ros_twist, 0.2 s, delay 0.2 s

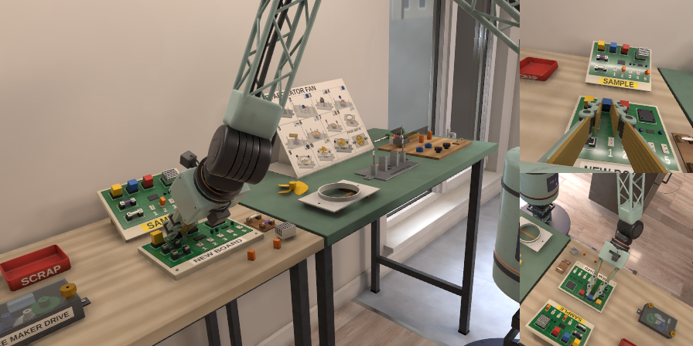R 739 -560 51, 0 -77 -63, -100 0 0, 20. Base. Camera 1129 231 446, -60 -74 -31, -75 65 -8

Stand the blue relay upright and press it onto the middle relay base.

twist: {linear: {x: -0.001, y: -0.001, z: 0.014}, angular: {x: 0.00, y: 0.00, z: 0.00}}
gripper: {position: 0.000}
cmd_vel: {linear: {x: 0.000, y: 0.000}, angular: {z: 0.00}}
